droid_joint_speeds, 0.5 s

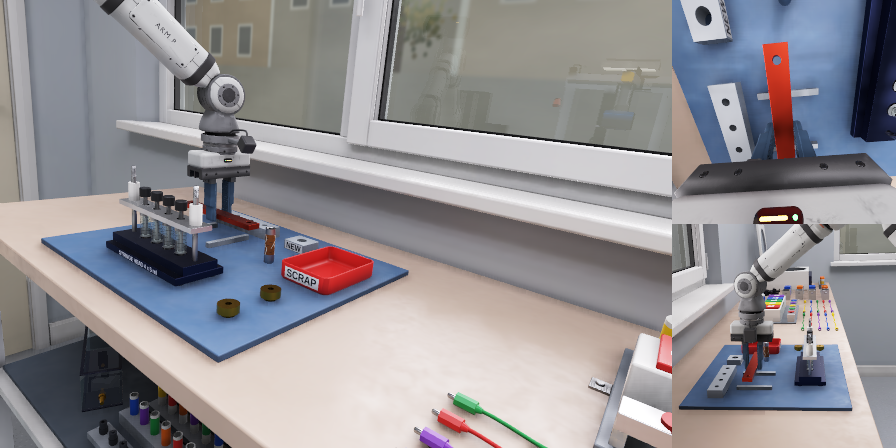R joints 17 35 94 0 50 -106, 607 -171 59, 1 -1 -100, -100 3 -1, 25. Torso joints 429. Base. Camera 68 -847 284, 78 57 -26, 61 -79 10

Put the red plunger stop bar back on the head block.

[0.22, -0.45, 0.32, 0.01, 0.14, -0.23, 1.00, 0.000, 0.000, 0.000, 0.000]
